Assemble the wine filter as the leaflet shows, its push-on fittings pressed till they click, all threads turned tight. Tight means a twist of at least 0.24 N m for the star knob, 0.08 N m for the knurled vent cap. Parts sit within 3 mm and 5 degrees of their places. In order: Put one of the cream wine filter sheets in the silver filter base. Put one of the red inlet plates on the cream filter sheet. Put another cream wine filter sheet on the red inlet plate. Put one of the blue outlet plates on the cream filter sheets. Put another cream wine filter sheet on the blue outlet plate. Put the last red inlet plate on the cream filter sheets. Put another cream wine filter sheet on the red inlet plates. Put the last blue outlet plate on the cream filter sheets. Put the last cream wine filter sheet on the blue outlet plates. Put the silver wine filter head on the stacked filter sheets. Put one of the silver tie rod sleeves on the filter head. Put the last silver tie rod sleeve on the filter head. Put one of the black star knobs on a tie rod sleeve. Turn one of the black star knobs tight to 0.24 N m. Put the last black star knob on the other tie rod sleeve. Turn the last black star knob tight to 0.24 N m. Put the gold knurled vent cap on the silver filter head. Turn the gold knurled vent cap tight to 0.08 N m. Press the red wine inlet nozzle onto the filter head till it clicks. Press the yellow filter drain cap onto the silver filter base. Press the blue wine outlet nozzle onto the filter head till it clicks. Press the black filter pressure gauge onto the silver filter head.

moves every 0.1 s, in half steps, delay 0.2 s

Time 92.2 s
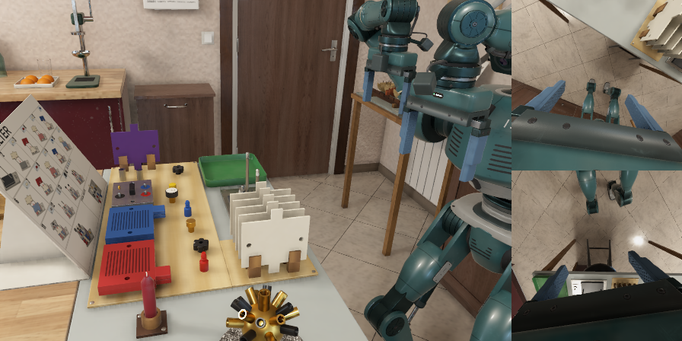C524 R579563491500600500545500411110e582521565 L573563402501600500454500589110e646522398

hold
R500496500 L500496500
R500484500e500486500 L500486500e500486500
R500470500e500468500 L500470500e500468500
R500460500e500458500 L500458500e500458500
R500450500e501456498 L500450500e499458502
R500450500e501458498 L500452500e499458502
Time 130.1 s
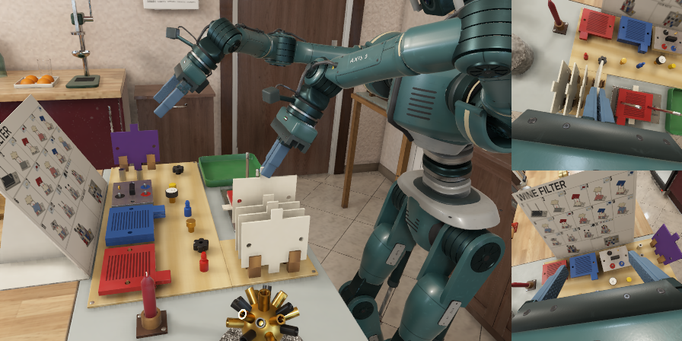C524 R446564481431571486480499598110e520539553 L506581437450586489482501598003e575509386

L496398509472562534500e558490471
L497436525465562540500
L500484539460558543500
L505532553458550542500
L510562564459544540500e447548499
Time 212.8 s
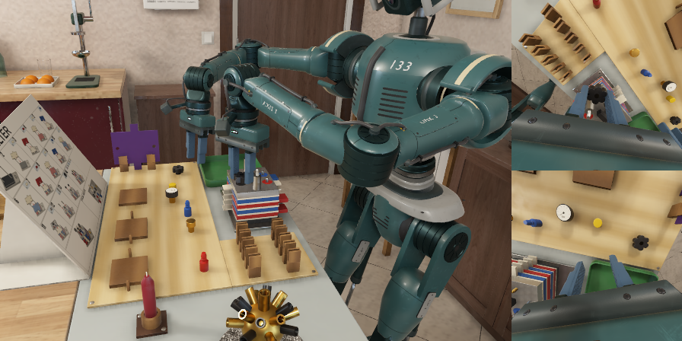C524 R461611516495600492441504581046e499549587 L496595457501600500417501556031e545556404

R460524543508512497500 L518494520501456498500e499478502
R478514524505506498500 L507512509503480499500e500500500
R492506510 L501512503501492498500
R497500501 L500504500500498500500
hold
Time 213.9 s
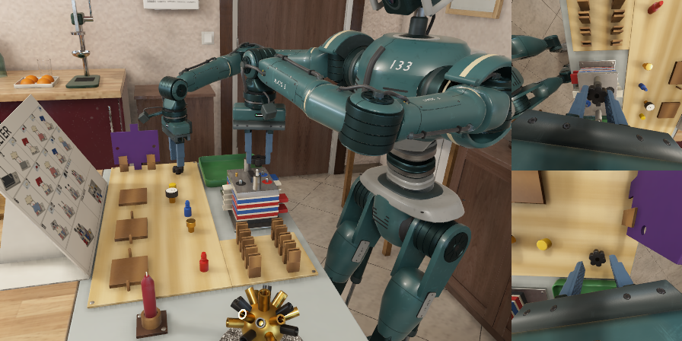C524 R447620532501600501453499588046e498551585 L504590465501600500400501504031e545545404

L499518502499500502500
L500520500
L500516500
L500510500
L498504499500508500500
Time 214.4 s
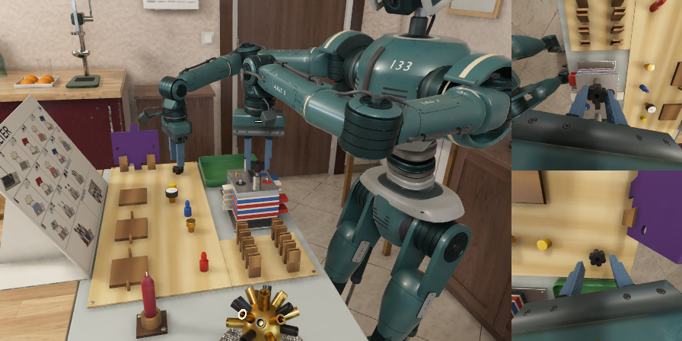C524 R447620532501600501453499588046e498551585 L504594465500600500400500504031e545547404

L498502499500548500500
L498502499500592500500
L498502499500612500500e501494498
L498502499499616502500
L498502499501616503500
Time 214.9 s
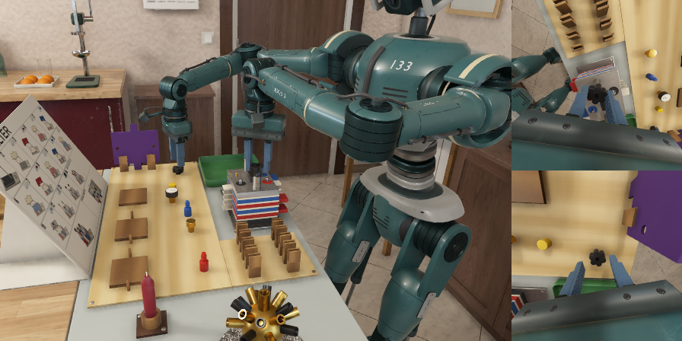C524 R447620532501600501453499588046e498551585 L504595465501600500408501539031e545548404

L498502499502616501500
L496502499502616501500
L496502499501616503500e501496498
L496502499502616501500
L496502499502616501500
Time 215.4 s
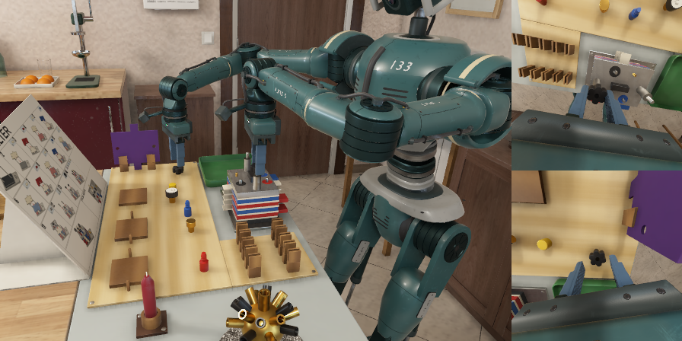C524 R447620532501600501453499588046e498551585 L504595465500600500493500600031e545548403

L496502500502616501500
L496502500502616501500
L496502500502616501500e501496498
L497502501502616501500
L497502501502616501500
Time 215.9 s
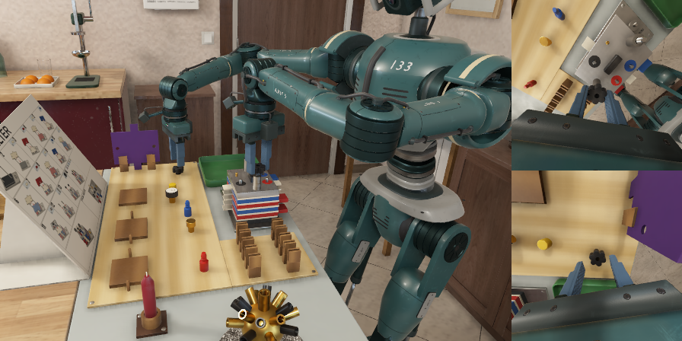C524 R447619532501600501453499588046e498551585 L504595465500600500586500551031e545548403

L497502501503618499500
L497502501503616499500
L497502501503616499500e501494498
L497502501503616499500
L497502501503616499500
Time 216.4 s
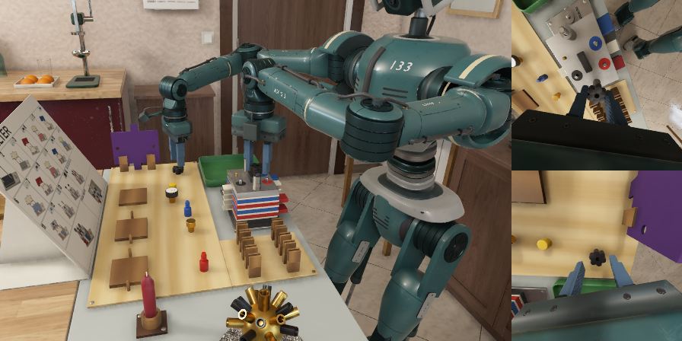C524 R447620532501600501453499588046e498552585 L504595465501600500584500446031e545548403

L499500502502616501500
L499500502502616501500
L499500502500616500500
L499500502502608501500e501496498
L499500502502568501500
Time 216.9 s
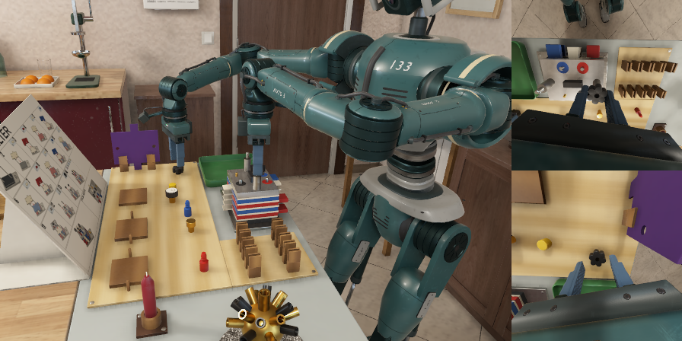C524 R447620532501600501453499588046e498551585 L504595465501600500490500401031e545548404

hold
hold
hold
L500500500501500498512
hold
